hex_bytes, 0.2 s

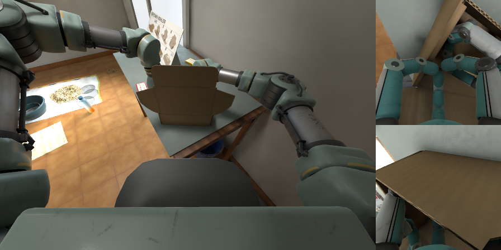R -83 461 449, -61 79 -9, 66 44 -61, 0, tips 0 -6 132, 5 3 133, -6 3 133. L -99 405 417, 14 99 -5, 56 -4 83, 8, tips 0 14 132, 6 -5 128, -12 -7 132. Base. Head 0 54. Camera 494, 0 81 59, 100 0 0

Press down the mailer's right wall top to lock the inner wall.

800800800800800800EF780080C7F37E77F47E781A7F47E77FC802800800800800D6180080080082A7FE80B800800800800800800800800
